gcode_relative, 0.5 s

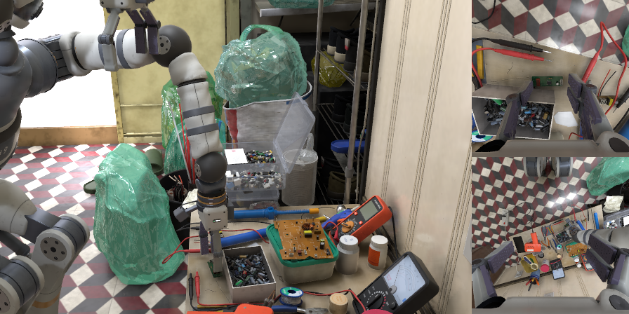R 406 13 523, 0 0 -100, 0 100 0, 120. L 491 158 36, 0 0 -100, -55 83 0, 63. Camera 827 -745 722, -27 87 -41, 96 29 -1

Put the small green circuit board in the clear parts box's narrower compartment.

T2 G91 G1 X0.0 Y0.3 Z-14.3 A0.0 B0.0 C0.5 S62.4
